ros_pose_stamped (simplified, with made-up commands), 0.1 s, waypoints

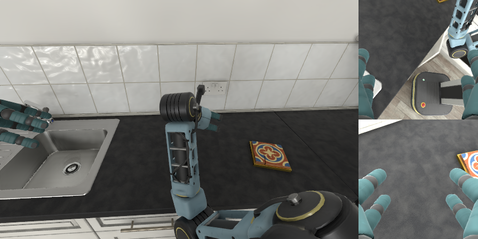R 433 -399 191, 26 -72 -64, -90 -42 9, 74, tips 19 -45 131, 19 45 131, -19 45 131, -19 -45 131. L 518 23 310, -21 -75 -63, -94 -3 34, 112, tips 19 66 131, 19 -66 131, -19 -66 131, -19 66 131. Base. Camera 124 -53 519, 65 -49 -58, -60 -80 0
right_pose: {position: {x: 0.4326, y: -0.3990, z: 0.1906}, orientation: {x: 0.774, y: -0.472, z: 0.332, w: 0.263}}
right_gripper: {position: 0.0742}
right_thumb: {thumb_x: 0.0186, thumb_y: -0.0454, thumb_z: 0.1311}
right_index: {index_x: 0.0186, index_y: 0.0451, index_z: 0.1312}
right_middle: {middle_x: -0.0186, middle_y: 0.0451, middle_z: 0.1310}
right_ring: {ring_x: -0.0186, ring_y: -0.0454, ring_z: 0.1308}
left_pose: {position: {x: 0.5184, y: 0.0230, z: 0.3098}, orientation: {x: 0.696, y: -0.576, z: 0.175, w: 0.392}}
left_gripper: {position: 0.1117}
left_thumb: {thumb_x: 0.0186, thumb_y: 0.0661, thumb_z: 0.1310}
left_index: {index_x: 0.0186, index_y: -0.0662, index_z: 0.1310}
left_middle: {middle_x: -0.0186, middle_y: -0.0662, middle_z: 0.1310}
left_ring: {ring_x: -0.0186, ring_y: 0.0662, ring_z: 0.1310}
base: {forward: 0.0000, left: 0.0000, turn_left: 0.000}

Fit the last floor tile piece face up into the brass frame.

finished: true
